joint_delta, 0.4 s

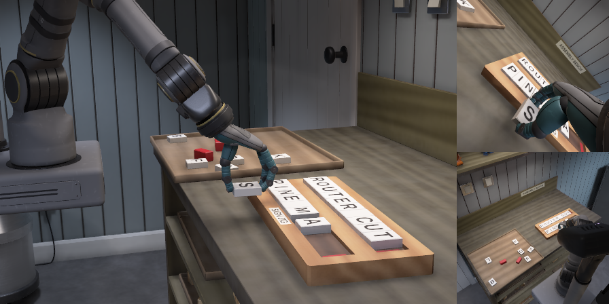R joints 59 28 9 105 49 31 -89, 412 -306 63, 0 0 -100, 100 -5 0, 42, tips 14 11 104, 17 65 105, 4 66 105. Torso joints 518. Base. Camera 162 -1337 369, 20 95 -23, 98 -21 -3

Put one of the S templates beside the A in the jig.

R500499500500500500500485t501514498i500491498m500495499 B534409502
